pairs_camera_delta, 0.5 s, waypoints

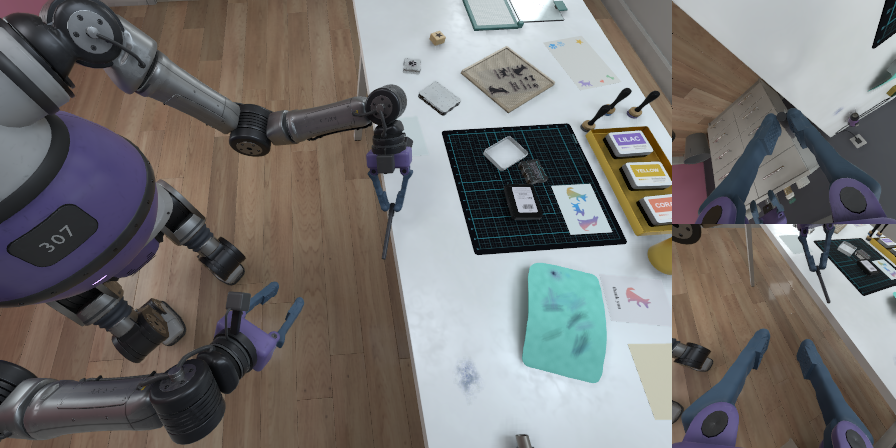R -91 131 568, 41 -38 83, 85 48 -20, 36. L 123 -44 724, 12 89 44, 93 5 -36, 10. Camera 706, 0 -42 -91

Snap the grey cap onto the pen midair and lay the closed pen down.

R: position x=-6 y=+1 z=-12 rotation rx=+0.1 ry=+0.0 rz=+0.1 grip=+33 | L: position x=+70 y=-35 z=+55 rotation rx=+0.4 ry=-21.0 rz=-3.2 grip=-10
